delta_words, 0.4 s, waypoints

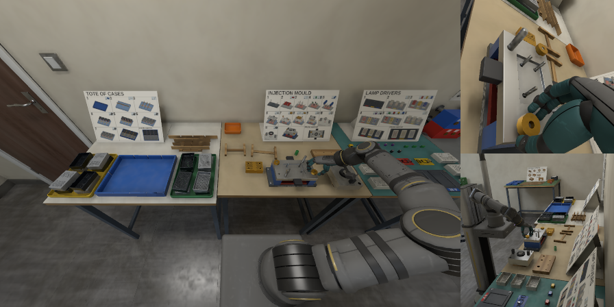R 387 577 410, 1 100 0, -78 1 63, 30, tips 13 19 104, 21 62 105, 6 62 105. Base. Head 0 48. Camera 675, 0 74 67, 100 0 0

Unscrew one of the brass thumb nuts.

R left 2 down 2 cw 59 open 4t500497500i499501500m500501500 B500500500 E501501
